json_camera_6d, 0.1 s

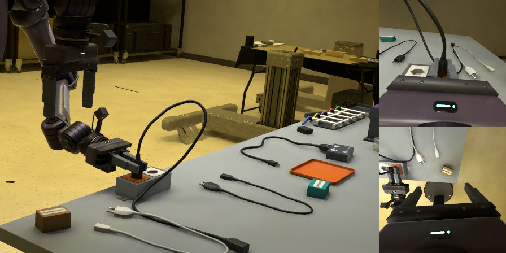R -236 -40 1157, -9 97 25, -43 18 -88, 110. L -121 95 1396, 80 32 -51, -57 15 -81, 19. Camera 1318, 9 -97 -25
{"right": {"position": [-0.236, -0.040, 1.157], "rotation": [0.896, 0.188, -0.402, -0.434, 0.183, -0.882], "gripper": 0.110}, "left": {"position": [-0.121, 0.095, 1.396], "rotation": [0.183, -0.936, -0.302, -0.573, 0.148, -0.806], "gripper": 0.019}}

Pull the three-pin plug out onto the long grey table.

{"right": {"position": [-0.235, -0.040, 1.156], "rotation": [0.896, 0.187, -0.402, -0.434, 0.183, -0.882], "gripper": 0.110}, "left": {"position": [-0.121, 0.090, 1.395], "rotation": [0.186, -0.933, -0.309, -0.574, 0.151, -0.804], "gripper": 0.000}}
